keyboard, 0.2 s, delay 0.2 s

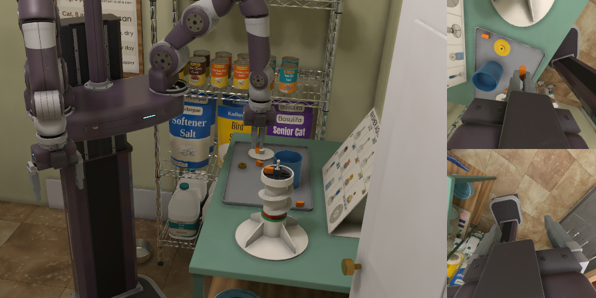R -386 695 1121, 0 100 0, -84 0 -55, 94. L 131 747 1502, 1 100 1, -100 1 -5, 11. Base. Camera 968, 1 46 89, 100 -3 0

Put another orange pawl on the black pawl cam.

L> d13 r22 s39 e4 x11
